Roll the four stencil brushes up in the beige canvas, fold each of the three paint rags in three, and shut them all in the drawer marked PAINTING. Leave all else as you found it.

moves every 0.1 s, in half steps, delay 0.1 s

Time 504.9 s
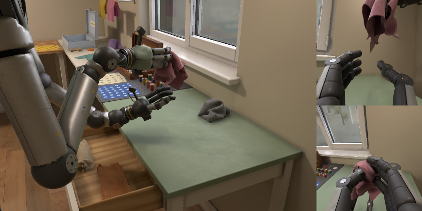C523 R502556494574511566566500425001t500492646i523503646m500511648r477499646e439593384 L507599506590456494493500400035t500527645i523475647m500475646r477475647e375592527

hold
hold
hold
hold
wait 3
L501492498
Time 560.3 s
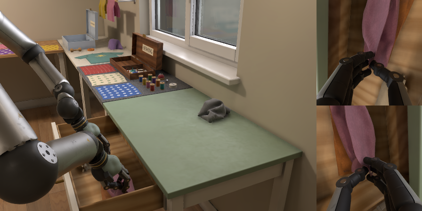C523 R464655445534587535585455529000t500491646i523497645m500508649r477499645e444567343 L443654490549587503423545455000t500509645i523500645m500492649r477500644e362567552

R483518493500500496500 L483520493505498496500
R485518494499500493500 L486520492505500496500
R487516495 L490518494504500498500
R491510495500500496500 L490512497
R497504498 L494504499501500498500
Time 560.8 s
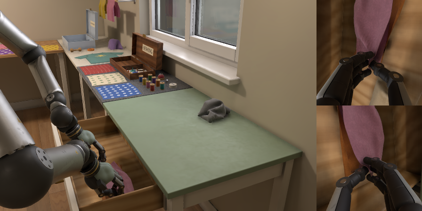C523 R460660443538586535583452528000t500491646i523497645m500508649r477499645e442569343 L439660488551586506424549456000t500509645i523500645m500492649r477500644e364568551

hold
hold
L498500499
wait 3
Rt500507496i500503500m500492496r500502500 Lt500494497i500497501m500509496r500498501
Rt500498498i500513502m500501498r500511502 Lt500503499i500489502m500499498r500489502
Rt500488499i500517501m500511498r500514501 Lt500512500i500481502m500488498r500481502
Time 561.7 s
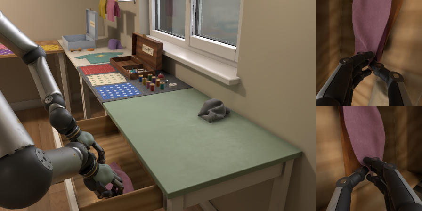C523 R459661443539585535582451528000t500491646i523497645m500509649r477499645e442569344 L439661488552585507425549456000t500509645i523500645m500492649r477500645e364569551

Rt500485499i500520501m500513498r500519501 Lt500515500i500482501m500488498r500481501
Rt500486500i500515500m500512499r500515500 Li500486501m500487499
Rt500492500i500511501m500507500r500511501 Li500493500
Lm500496500
hold
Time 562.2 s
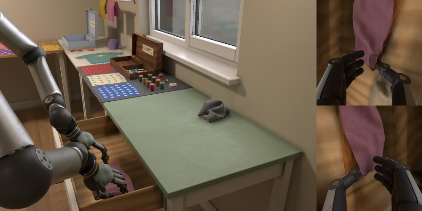C523 R459661443539585535582451528026t500478645i523519646m500521646r477519646e442569344 L439661488552585507425549456025t500522645i523479647m500479647r477479646e364569551

Li500499500
Rr500501500
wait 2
R497496498t500498500i500502500m500502500r500502500 L497496498t500502500i500498500m500498500r500497500
R495492497e506494501 L495492497r500498500
R491488495t500495500i500505500m500505500r500505500 L490488497t500505500i500495500m500495500r500495500
R491486495t500499500i500501500m500501500r500501500 L489486499t500501500i500498500m500498500r500499500
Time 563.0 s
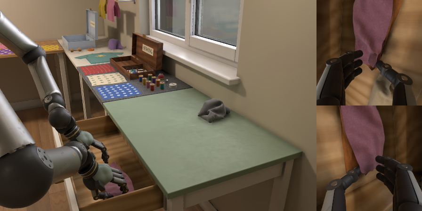C523 R459660443539585535582450528031t500475645i523523647m500524647r477523647e442568343 L438660488552585507425549456031t500525645i523477647m500477647r477477646e364568551

R488486493t500496500i500504500m500504500r500504500 L489484499t500504500i500496500m500496500r500496500
R490482494t500494500i500506500m500506500r500506500 L490480497t500506500i500494500m500494500r500493500
R491476495t500490500i500510500m500509500r500509500 L489476499t500510500i500490500m500491500r500490500
R493470496t500491500i500509500m500508500r500508500 L490472501m500492500
R494468494 L492468502
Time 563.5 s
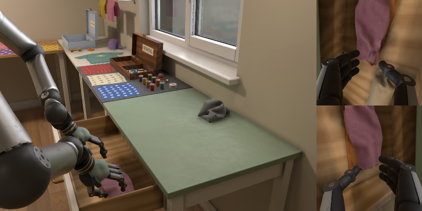C523 R457655442539585535582451528046t500468645i523531647m500531647r477531647e442567341 L436655488552585507425549456047t500533645i523468647m500468647r477468646e362567553

R494466494 L492464502e493488512
R498460496 L492460507
R502454497501502498500 L494456510501500498500
R508444498504502498500 L496446519500498496500
R513436498505502496500e511472481 L501436526499498493500
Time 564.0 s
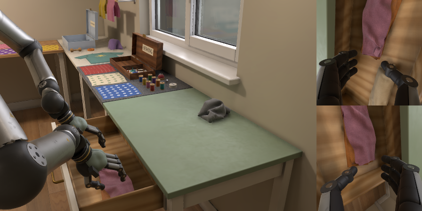C523 R457644440540585535582450527054t500463645i523535647m500535647r477535647e443563337 L434644490553585507425550456054t500537645i523465647m500465647r477465646e359563557

R514432499505500496500e513470482 L502432529499498493500
R514434499505500496500e510474483 L503434527499500493500
R513446498505502496500 L502446522501500494500
R508460498 L500462516
R504478500 L501480507
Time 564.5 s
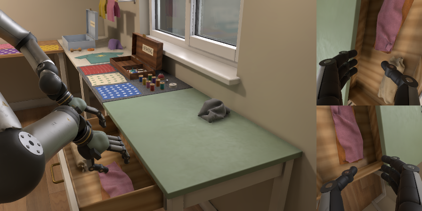C523 R461628440543581538580446524054t500463645i523535647m500535647r477535647e445556332 L435627496558581507429554455054t500537645i523465647m500465647r477465646e352556563

R500494500501500498500 L499494502
hold
hold
R505494503502504501500 L503494502492498498500
R511490509503508502500m500501500r500501500 L506490506486498497500t500499500i500501500m500501500
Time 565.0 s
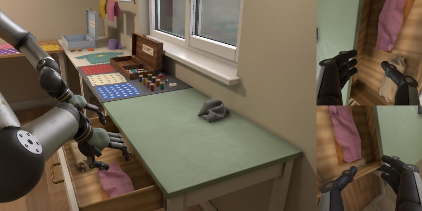C523 R461626440544581539580445524054t500463645i523535647m500535647r477535647e445555331 L435626497558581507429554455054t500537645i523465647m500465647r477465646e351556563

R517486514506512501500 L510484510477498496500
R522484517508514502500t500499500i500501500 L514482512470500497500r500501500
R524482518510516503500m500501500 L516480512467500497500
R525482517510518503500r500501500e507512520 L516478512467498497500t500499500i500501500m500501500
R525482517510518503500t500499500m500501500e507512525 L516478512467498497500t500497500i500502500m500502500
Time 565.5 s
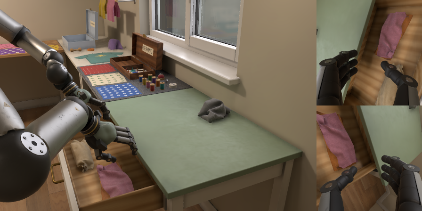C523 R468622445547579538584446509055t500463645i523536647m500536647r477535647e446558335 L439621500560579488431543442053t500536645i523465647m500466647r477466646e345550567

R526480519508516502500i500501500m500501500r500501500 L516478512468498496500t500494499i500503499m500503499r500502500
R524480518508516502500t500499500 L518478513468498496500t500499500i500501500m500501500r500500501
R524482518510518503500t500499500i500501500m500501500r500501500 L516480512467500497500t500496500i500503500m500503500r500503500
R525482517509518505500 L516480512468500496500t500501500i500501500m500501500r500502500
R525482517507516504500t500499500i500501500m500501500r500501500 L517478510468498496500
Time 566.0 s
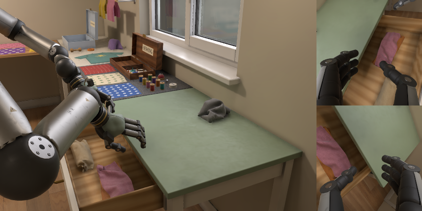C523 R475617450551578537585449491057t500462645i523537647m500537647r477536647e447562340 L444616503563570466433525430046t500532645i523468647m500468647r477467647e340544570

R526482519508516502500t500499500r500501500e502520533 L516480512467498497500t500501500
R528482520510518503500i500501500m500501500 L516480512467498497500i500501500m500501500r500501500
R531484522510518503500t500499500r500501500 L517482510468498496500t500497500r500502500
R533486523510518503500 L519482511469498494500t500499500r500501500e502498501
R539488524512520502500 L519482511473502491500e504502500
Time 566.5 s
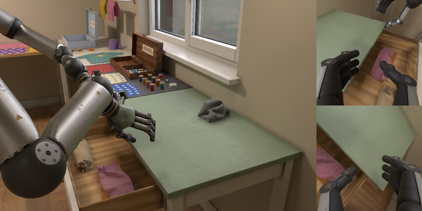C523 R483613456554577535584453473059t500461645i523537647m500537647r477537647e446569349 L450610505565555448435505424045t500532645i523469646m500469646r477469647e337542571

R544492527516522504500 L522482510479504488500
R548496529518524505500e515500527 L521484507481504485500
R553496532520524505500 L523482508482502483500
R555498533520524505500 L525484509485504482500
R556498534520524505500 L525486509485504482500
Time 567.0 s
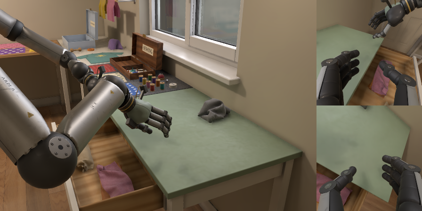C523 R497612464558574535578463449059t500461645i523537647m500537647r477537647e448571357 L456605508569535437433499426044t500532645i523470646m500470646r477469647e338544570

R558500535520526505500 L525486509483504481500
R557500537521526503500e520496539 L525486509482504483500
R557500537521524503500e519494543 L525486509482504483500
R558500535520524505500e516496546 L525486509485504482500
R556500534520524505500e507502552 L526486508485504482500
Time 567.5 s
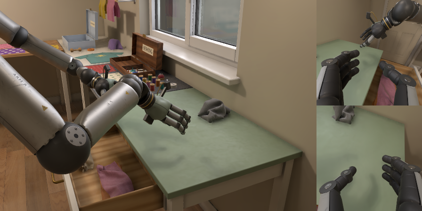C523 R513612475562570534564479426059t500461645i523537647m500537647r477537647e452571368 L463602511570513430429499429044t500532645i523470646m500470646r477469647e342551567

R556500534520526505500e497510558 L526486508482504483500
R556500534520526505500e498508561 L526484508482502483500
R555500533519524504500 L526486508484502484500
R544500527517518503500 L520488505487502486500
R530500519512514502500 L514490503492502491500
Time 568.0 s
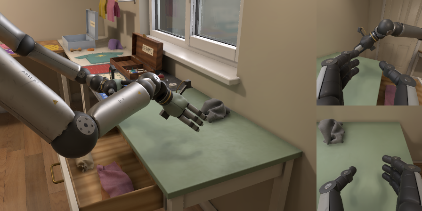C523 R529613485567568531546496411059t500461645i523537647m500537647r477537647e452572383 L470598514568491427427499432044t500532645i523470646m500470646r477469647e350559561

R516498509506508501500 L506494501496502495500
L501496498499500497500
hold
hold
hold
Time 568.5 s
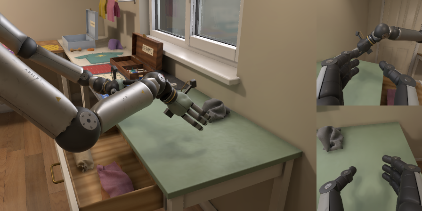C523 R532613487567567531542500409059t500461645i523537647m500537647r477537647e452572388 L471597515567486427426500432044t500532645i523470646m500470646r477469647e352562559

hold
B501503500
B506511500
B512523500
B518535500
B523545500
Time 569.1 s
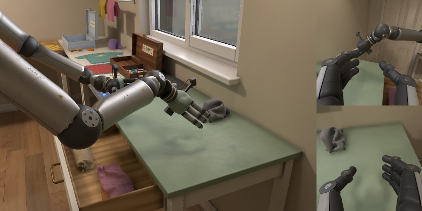C523 R532613493567567531542500409059t500461645i523537647m500537647r477537647e453572393 L472596521567487427426500432044t500532645i523470646m500470646r477469647e353562564

B526551500
B528554500
B528554500
B527552500
B524547500
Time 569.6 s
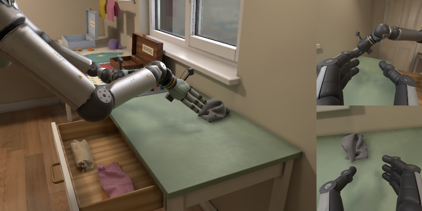C523 R534613526567567531542500409059t500461645i523537647m500537647r477537647e454572424 L474597554567486427426500432044t500532645i523470646m500470646r477469647e354562595

B521541500
B515530500
B509519500
hold
hold
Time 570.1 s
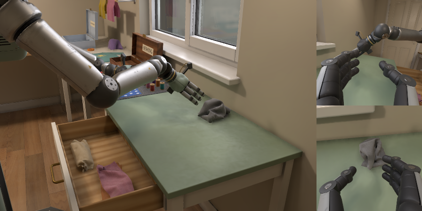C523 R535613546567567531542500409059t500461645i523537647m500537647r477537647e455572445 L474597573567486427426500432044t500532645i523470646m500470646r477469647e355562617

hold
hold
hold
hold
hold
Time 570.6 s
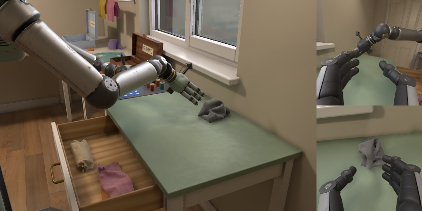C523 R535613545567567531542500409059t500461645i523537647m500537647r477537647e455572445 L474597572567486427426500432044t500532645i523470646m500470646r477469647e355562617

hold
hold
hold
R504506500
R510514503t500502500i500498500m500498500r500498500
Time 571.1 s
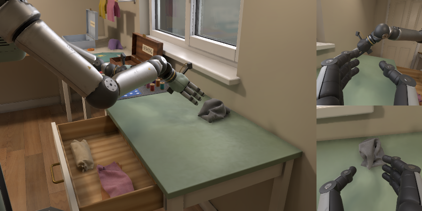C523 R535613545567567531542500409059t500461645i523537647m500537647r477537647e455572446 L474597572567486427426500432044t500532645i523470646m500470646r477469647e355562617

R515522506t500503500m500499500
R518528508t500506500i500497500m500497500r500497500
R518530508t500502500
R518532508t500502500
R521532507t500505499i500496499m500496499r500496499
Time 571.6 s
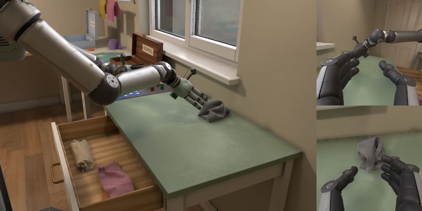C523 R540621547567567531542500409053t500464645i523535647m500535647r477535647e455571450 L474597572567486427426500432044t500532645i523470646m500470646r477469647e355562617

R520530509t500503500i500497500m500497500r500497500
R521530507t500501500i500499500m500499500r500499500
R518532508t500504500i500498500m500498500r500498500
R515524506t500501500i500499500m500499500
R510516503i500499500m500500501r500499500
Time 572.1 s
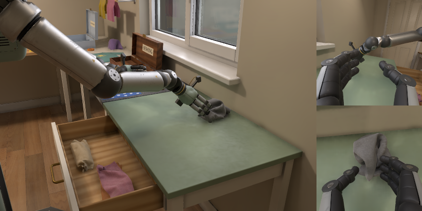C523 R546630550567567531542500409047t500468645i523532646m500532646r477532647e455569459 L474597572567486427426500432044t500532645i523470646m500470646r477469647e355562617

Rt500503500i500498500m500498500r500498500
Rt500501500i500499500m500499500r500499500
hold
Rt500504499i500498500m500497500r500498500
R499498497t500502500i500497500r500497500
Rt500505500i500495500m500495500r500495500
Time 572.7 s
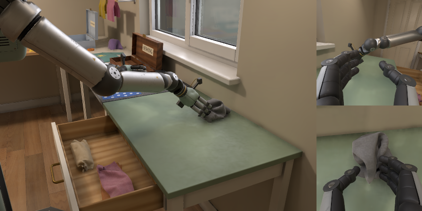C523 R547632550567567531542500409042t500471644i523530646m500530647r477530647e455568462 L474597572567486427426500432044t500532645i523470646m500470646r477469647e355562617

Ri500495500m500495500r500495500
Rt500504500i500495500m500495500r500495500
Rt500504500i500495500m500495500r500495500
Rt500504500i500496500m500495500r500495500
Rt500504500i500495500m500495500r500495500
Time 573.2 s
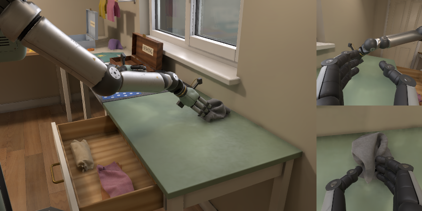C523 R547632550567567531542500409030t500476645i523523646m500523647r477523646e455568462 L474597572567486427426500432044t500532645i523470646m500470646r477469647e355562617

Rt500504500i500496500m500495500r500495500
Rt500504500i500496500m500495500r500495500
Rt500504500i500496500m500495500r500495500
Rt500504500i500496500m500495500r500495500
Rt500504500i500496500m500495500r500495500
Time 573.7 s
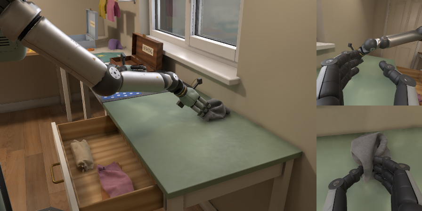C523 R547632550567567531542500409018t500481644i523517646m500516647r477516647e455568462 L474597572567486427426500432044t500532645i523470646m500470646r477469647e355562617

Rt500504500i500496500m500495500r500495500
Rt500504500i500496500m500495500r500495500
Rt500504500i500495500m500495500r500495500
Rt500504500i500495500m500495500r500495500
Rt500504500i500495500m500495500r500495500
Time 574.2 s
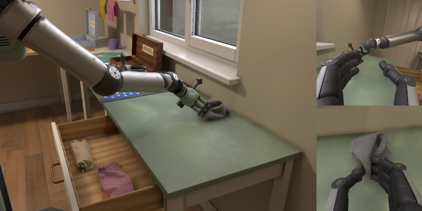C523 R547632550567567531542500409006t500486644i523512646m500510647r477509647e455568462 L474597572567486427426500432044t500532645i523470646m500470646r477469647e355562617

Rt500504500i500495500m500495500r500495500
Rt500504500i500495500m500494500r500495500
Rt500504500i500495500m500493499r500494500
Rt500505500i500495500
Rt500501500i500495500m500496498
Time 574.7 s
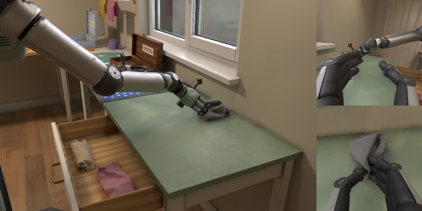C523 R547632550567567531542500409000t500489646i523505647m500507649r477502647e455568462 L474597572567486427426500432044t500532645i523470646m500470646r477469647e355562617

Rt500504498i500499499m500493497r500498499
Rt500508496i500498498m500491496r500497498
Rt500511495i500497498m500489496r500495498
hold
hold
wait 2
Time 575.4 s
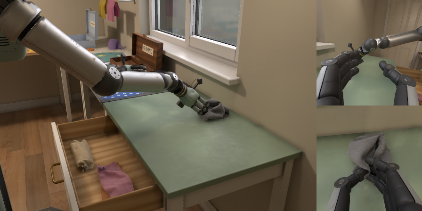C523 R547632550567567531542500409000t500489645i523500645m500507649r477498646e455568462 L474597572567486427426500432044t500532645i523470646m500470646r477469647e355562617

hold
R496486495501500498500e507496492
R491474495502500497500
R489460491503500495500
R483450490504500493500
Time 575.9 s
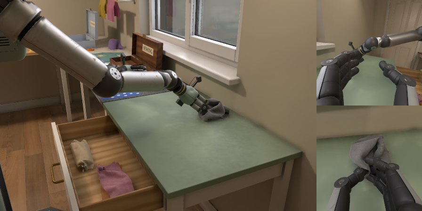C523 R546628550568566531542500409000t500489645i523500645m500507649r477498646e456568459 L474597572567486427426500432044t500532645i523470646m500470646r477469647e355562617

R481446489504500493500
R481446489504500493500e506500469
R483444490502500492500e507496472
R482444492502500492500e506498473
R478444490504500493500e504500472
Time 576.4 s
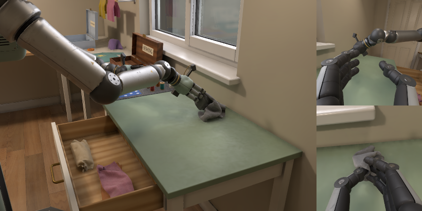C523 R541614548573560533542500409000t500489645i523499645m500507649r477498646e457570449 L474597572567486427426500432044t500532645i523470646m500470646r477469647e355561617

R476440489504496493500e505498466
R473436487508488491500e503498454
R469434485510480487500e501498441
R466434483511476485500e499496437
R463432484511476485500e499494437
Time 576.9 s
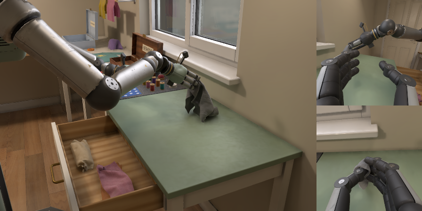C523 R533597545574551545551501414000t500489645i523499645m500507649r477498646e458569437 L474597572567486427426500432044t500532645i523470646m500470646r477469647e355562617

R463432484510476487500e498490442
R465434485510474487500e498488443
R463434484511474485500e498484443
R459438484512476486500e498482446
R458442485511478488500
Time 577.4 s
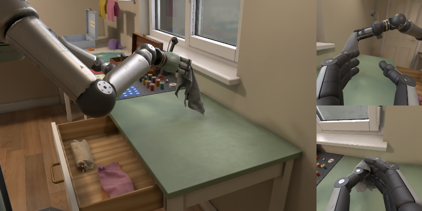C523 R523579542566537565570501428000t500490645i523499645m500507649r477498646e457566420 L474597572567486427426500432044t500532645i523470646m500470646r477469647e355562617

R453450485510478490500
R448458487508478493500
R446462486508480493500
R443466486508482493500
R441472487507480495500
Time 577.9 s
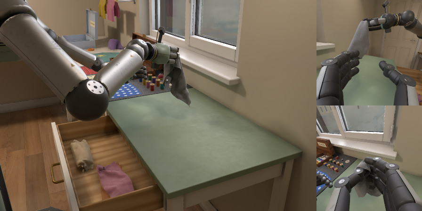C523 R510567538555526580582501443000t500490645i523499645m500507649r477498646e455562406 L474597572567486427426500432044t500532645i523470646m500470646r477469647e355562617

R439472486509480496500e490478460
R440472484509482496500
R440472484507482495500
R443472486507482495500
R453478490507484495500
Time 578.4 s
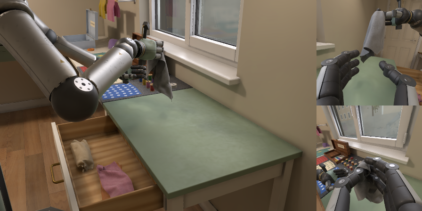C523 R493559535541518590591501458000t500490645i523499645m500507649r477498646e451557395 L474597572567486427426500432044t500532645i523470646m500470646r477469647e355562617

R464482494506488497500
R481490496
R494496499501498498500
hold
hold
